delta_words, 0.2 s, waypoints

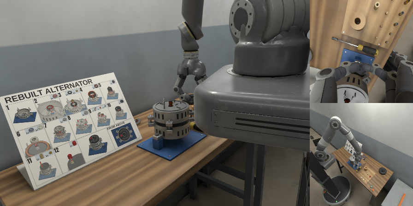R 132 307 921, 0 100 0, 88 0 -47, 3, tips 0 -15 158, 30 95 176, 0 11 160, -30 102 174. Base. Camera 433, -2 31 95, 100 7 0

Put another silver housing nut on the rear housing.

R left 44 up 19 near 4 ccw 12 close 3t500504498i500500500m500495497r500505496 B500500500
